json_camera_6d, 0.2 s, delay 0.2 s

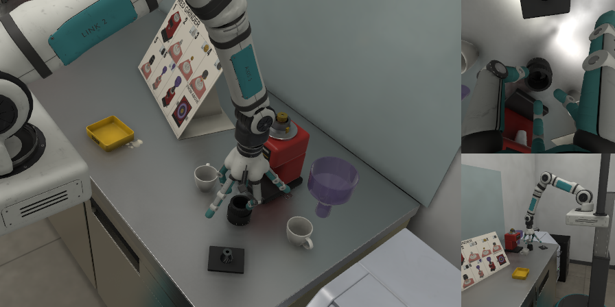R 29 102 1242, -9 75 66, -46 -62 64, 59, tips 0 -37 146, 109 -35 133, 22 30 146, -22 30 146, -108 -35 133. Base. Camera 975, 9 -75 -66
{"arm": {"position": [0.029, 0.102, 1.242], "rotation": [-0.883, 0.243, -0.402, -0.460, -0.619, 0.636], "gripper": 0.059, "thumb": [0.000, -0.037, 0.146], "index": [0.109, -0.035, 0.133], "middle": [0.022, 0.030, 0.146], "ring": [-0.022, 0.030, 0.146], "little": [-0.108, -0.035, 0.133]}, "base": [0.000, 0.000, 0.000]}

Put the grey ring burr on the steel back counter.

{"arm": {"position": [0.041, 0.048, 1.208], "rotation": [-0.979, 0.052, -0.196, -0.181, -0.662, 0.727], "gripper": 0.061, "thumb": [0.000, -0.039, 0.147], "index": [0.113, -0.036, 0.129], "middle": [0.023, 0.031, 0.146], "ring": [-0.023, 0.031, 0.147], "little": [-0.113, -0.037, 0.128]}, "base": [0.000, 0.000, 0.000]}
